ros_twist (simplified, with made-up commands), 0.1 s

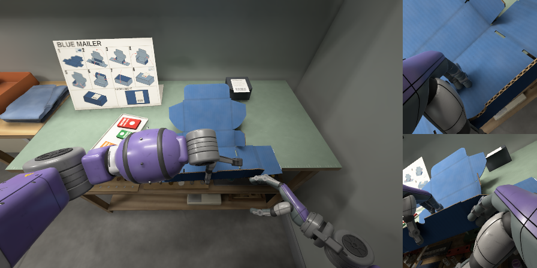R 323 -162 34, 20 90 -39, 98 -16 13, 75, tips 15 2 125, 21 92 125, 4 92 125, -12 92 121. L 410 -24 27, -22 3 -98, -97 12 22, 77, tips 15 -2 125, 21 -91 126, 4 -98 124, -12 -90 122. Base. Head 0 50. Camera 159 0 519, 64 0 -77, 0 -100 0

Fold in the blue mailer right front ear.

right_twist: {linear: {x: 0.000, y: 0.000, z: 0.000}, angular: {x: 0.00, y: 0.00, z: 0.00}}
right_gripper: {position: 0.075}
right_thumb: {thumb_x: 0.000, thumb_y: 0.000, thumb_z: 0.000}
right_index: {index_x: 0.000, index_y: 0.000, index_z: 0.000}
right_middle: {middle_x: 0.000, middle_y: 0.000, middle_z: 0.000}
right_ring: {ring_x: 0.000, ring_y: 0.000, ring_z: 0.000}
left_twist: {linear: {x: 0.000, y: 0.000, z: 0.000}, angular: {x: 0.00, y: 0.00, z: 0.00}}
left_gripper: {position: 0.078}
left_thumb: {thumb_x: 0.007, thumb_y: 0.010, thumb_z: -0.001}
left_index: {index_x: 0.000, index_y: 0.000, index_z: 0.000}
left_middle: {middle_x: 0.000, middle_y: 0.000, middle_z: 0.000}
left_ring: {ring_x: 0.000, ring_y: 0.000, ring_z: 0.000}
cmd_vel: {linear: {x: 0.000, y: 0.000}, angular: {z: 0.00}}
head: {pan: 0.00, tilt: 0.00}
